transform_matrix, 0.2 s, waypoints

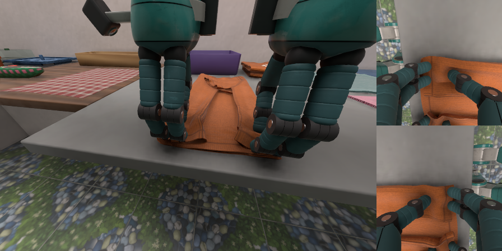R 325 -53 20, 0 1 -100, -100 2 0, 24, tips 0 -21 146, 12 20 147, -12 20 146. L 327 63 20, 0 0 -100, 100 -1 0, 24, tips 0 21 145, 12 -20 147, -12 -20 146. Base. Head 11 34. Camera 181 18 118, 81 16 -56, 20 -98 0
right matrix: -0.024 -1.000 -0.004 0.325 -1.000 0.024 0.005 -0.053 -0.005 0.004 -1.000 0.020; gripper: 0.024; thumb: 0.000 -0.021 0.146; index: 0.012 0.020 0.147; middle: -0.012 0.020 0.146
left matrix: 0.011 1.000 0.000 0.327 1.000 -0.011 -0.005 0.063 -0.005 0.000 -1.000 0.020; gripper: 0.024; thumb: 0.000 0.021 0.145; index: 0.012 -0.020 0.147; middle: -0.012 -0.020 0.146
base: 0.000 0.000 0.000
head: 0.200 0.600

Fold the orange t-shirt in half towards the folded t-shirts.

right matrix: -0.024 -1.000 -0.005 0.329 -1.000 0.024 0.004 -0.053 -0.004 0.005 -1.000 0.017; gripper: 0.015; thumb: 0.000 -0.016 0.146; index: 0.012 0.015 0.147; middle: -0.012 0.015 0.146
left matrix: 0.010 1.000 0.000 0.331 1.000 -0.010 -0.003 0.063 -0.003 0.000 -1.000 0.017; gripper: 0.015; thumb: 0.000 0.016 0.145; index: 0.012 -0.015 0.147; middle: -0.012 -0.016 0.146
head: 0.198 0.600
